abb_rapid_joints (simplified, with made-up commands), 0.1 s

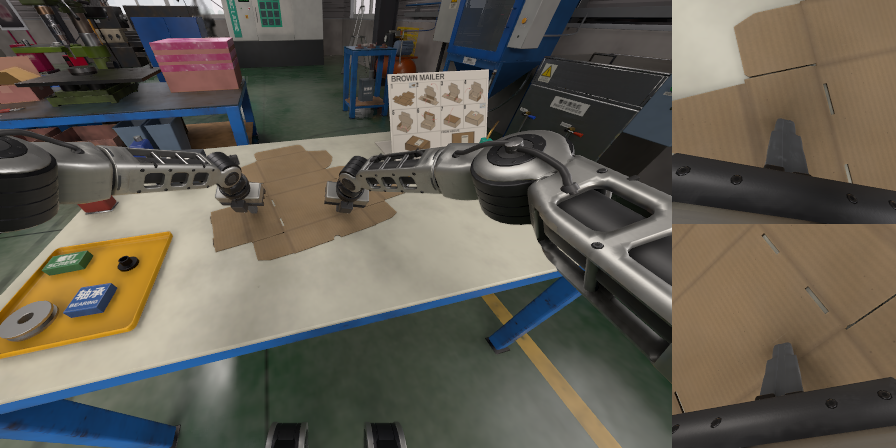R joints 90 1 -124 49 92 -38 57, 658 -13 19, 50 16 -85, 4 -99 -16, 0. L joints 93 29 -123 62 88 -42 41, 653 251 18, 46 2 -89, 1 -100 -2, 0. Torso joints 336. Base. Head 0 43. Camera 122 -1 449, 73 0 -68, 0 -100 0
T_ROB_R: MoveAbsJ [89.7,1.1,-123.9,49.1,91.9,-37.5,56.7], v10, fine, tool0;
T_ROB_R: g_MoveTo 0.0;
T_ROB_L: MoveAbsJ [92.7,28.8,-123.2,61.6,88.2,-41.5,40.5], v10, fine, tool0;
T_ROB_L: g_MoveTo 0.0;
Set_torso [335.9];
Set_base [0.0,0.0,0.0];
Set_head [-0.1,42.9];

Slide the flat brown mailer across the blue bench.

T_ROB_R: MoveAbsJ [92.0,5.4,-123.0,60.0,90.1,-41.7,61.7], v500, fine, tool0;
T_ROB_R: g_MoveTo 0.2;
T_ROB_L: MoveAbsJ [93.3,30.5,-122.7,66.6,87.3,-44.1,43.1], v200, fine, tool0;
T_ROB_L: g_MoveTo 1.0;
Set_base [0.0,0.1,0.0];
Set_head [0.1,42.8];
